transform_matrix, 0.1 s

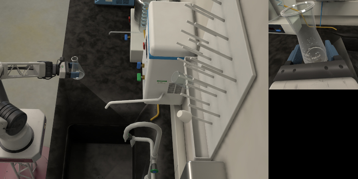R 386 295 210, 97 14 -18, 17 -97 15, 68. Camera 620 -1135 2052, 5 58 -82, 100 0 6
matrix: 0.153 0.168 0.974 0.386 0.173 -0.975 0.141 0.295 0.973 0.147 -0.179 0.210; gripper: 0.068

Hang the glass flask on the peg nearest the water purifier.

matrix: 0.050 0.154 0.987 0.390 0.299 -0.945 0.132 0.289 0.953 0.289 -0.094 0.256; gripper: 0.058
